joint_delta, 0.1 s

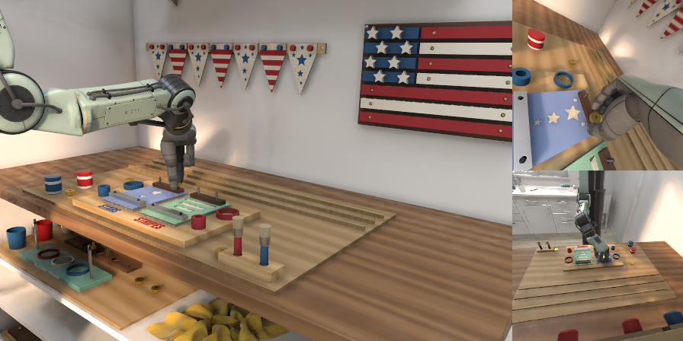R joints -20 8 87 29 -70 -51, 528 274 67, 2 3 -100, 39 92 3, 30, tips 19 32 149, 31 81 150, 8 80 150, -13 48 79. Torso joints 780. Base. Camera 192 -825 380, 45 86 -24, 89 -45 2

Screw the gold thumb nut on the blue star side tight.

R521556426563408326501t500500500i500500500m500501500r500500500 B500500500
